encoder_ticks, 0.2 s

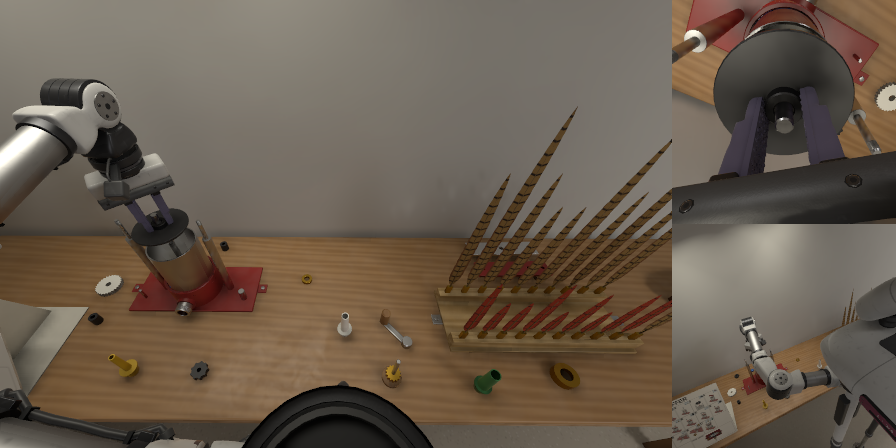R joints -89 104 79 91 76 100 136, 632 356 244, 0 0 -100, -65 76 0, 26. Torso joints 604. Base. Camera 252 1 618, 71 1 -70, 1 -100 0
1030,3228,2951,3084,2910,3189,3590,26,604,0,0,2048

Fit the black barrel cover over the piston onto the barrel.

1024,3204,2972,3106,2933,3164,3582,0,604,0,0,2048
